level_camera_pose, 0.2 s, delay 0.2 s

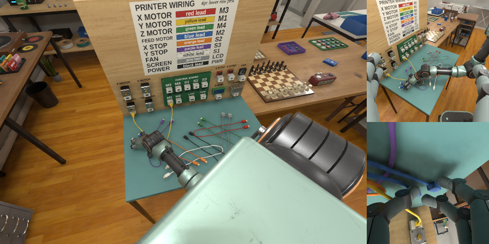R -231 725 448, -49 73 47, -81 -19 -56, 14, tips 0 -20 145, 12 23 147, -12 -2 139. L -352 192 114, 70 29 65, 68 0 -73, 126, tips 0 75 145, 12 -74 147, -12 -74 147. Base. Camera 746, 0 78 62, 100 0 0
R442681362451573547419481444014t500500500i500500500m500500500 L412548278570529565568500427126t500500500i500500500m500500500 B500500500

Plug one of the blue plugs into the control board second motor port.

R438682366451573547419481444013t500501499i500500501
